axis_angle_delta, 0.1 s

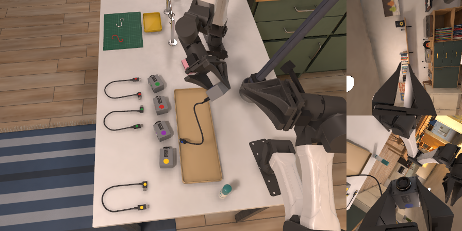R 201 94 226, -19 94 -29, -66 10 74, 45. L 209 206 385, 95 -30 7, 16 28 -95, 14. Camera 453 488 859, -12 -47 -87, -97 24 1

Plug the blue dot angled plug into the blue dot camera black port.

right position: 0.1 -1.3 -2.8; rotation: -0.86 -0.51 0.05 8.1; gripper: 3.4
left position: 0.2 0.5 0.9; rotation: -0.80 -0.43 0.42 1.9
